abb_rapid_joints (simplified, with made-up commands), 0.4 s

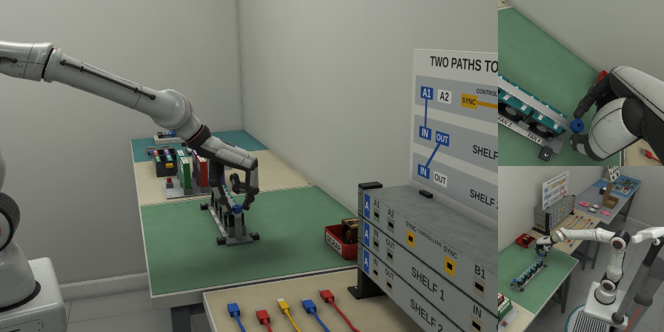R joints 11 -1 117 -8 29 -6, 618 -88 102, 4 0 -100, 98 -21 4, 14, tips 15 41 177, 28 90 178, 9 63 99, -14 59 88, -31 58 80. Torso joints 407. Base. Camera 120 -1239 530, 41 88 -25, 90 -43 -4
MoveAbsJ [11.1,-1.0,116.7,-7.8,28.9,-6.0], v10, fine, tool0;
g_MoveTo 13.9;
Set_thumb [15.2,41.4,176.6];
Set_index [27.8,90.1,178.1];
Set_middle [9.2,63.3,98.9];
Set_ring [-14.1,58.6,88.5];
Set_little [-31.0,58.1,79.6];
Set_torso [407.1];
Set_base [0.0,0.0,0.0];

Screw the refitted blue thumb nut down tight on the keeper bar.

MoveAbsJ [11.1,-1.0,116.7,-7.9,28.9,-5.9], v10, fine, tool0;
g_MoveTo 0.0;
Set_thumb [7.6,56.5,176.2];
Set_index [36.7,75.4,176.2];
Set_middle [9.2,63.2,98.9];
Set_little [-30.4,58.1,79.2];
